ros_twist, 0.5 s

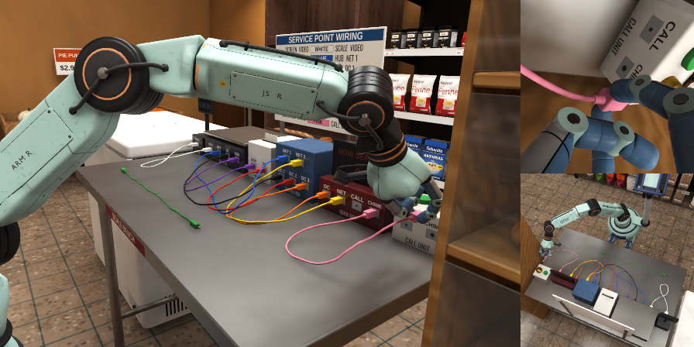R 615 -395 898, 59 -2 -81, 81 -3 59, 20, tips 0 29 102, 13 4 143, -12 1 142. Base. Camera 31 -738 1153, 57 77 -28, 81 -59 1

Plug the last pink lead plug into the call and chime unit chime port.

twist: {linear: {x: 0.009, y: 0.010, z: -0.092}, angular: {x: 0.01, y: -0.05, z: 0.04}}
gripper: {position: 0.005}
thumb: {thumb_x: 0.000, thumb_y: 0.000, thumb_z: 0.000}
index: {index_x: 0.000, index_y: 0.000, index_z: 0.000}
middle: {middle_x: 0.000, middle_y: 0.000, middle_z: 0.000}
cmd_vel: {linear: {x: 0.000, y: 0.000}, angular: {z: 0.000}}
